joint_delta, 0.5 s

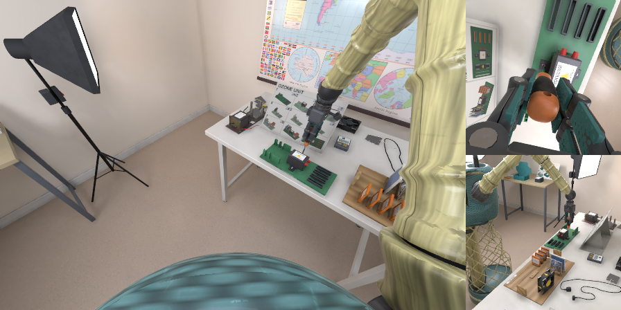R joints 136 9 -13 96 6 -39 117, 770 -414 197, 2 1 -100, -68 73 -1, 31. Torso joints 800. Camera 131 -4 730, 70 -4 -72, -5 -100 0

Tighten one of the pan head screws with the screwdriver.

R468406409501695479872491
